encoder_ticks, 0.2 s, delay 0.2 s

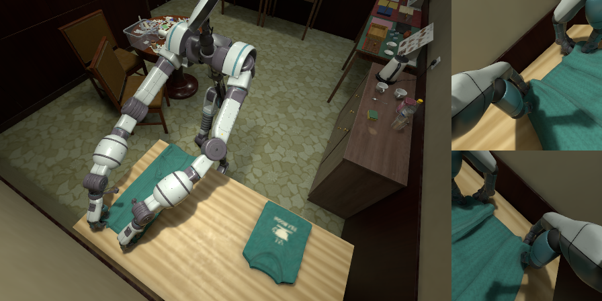R joints 80 8 -54 32 45 -45 5, 1002 -85 822, 1 -1 -100, 97 26 1, 16, tips 22 43 152, 30 79 154, 6 80 154. L joints 80 13 -59 37 50 -45 7, 996 121 821, 0 0 -100, -97 25 0, 18, tips 21 -40 152, 30 -78 154, 6 -80 154. Torso joints 518. Base. Camera 980 610 2012, -50 -25 -83, -50 86 5
2954,2135,1437,2417,2565,1536,2106,16,22,43,152,30,79,154,6,80,154,2954,2191,1377,2468,2620,1536,2131,18,21,-40,152,30,-78,154,6,-80,154,518,0,0,2048

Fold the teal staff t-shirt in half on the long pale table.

2946,2147,1436,2444,2558,1527,2120,0,24,66,144,29,63,148,6,71,151,2950,2198,1376,2483,2616,1531,2140,0,24,-65,145,29,-63,149,6,-72,151,517,0,0,2048
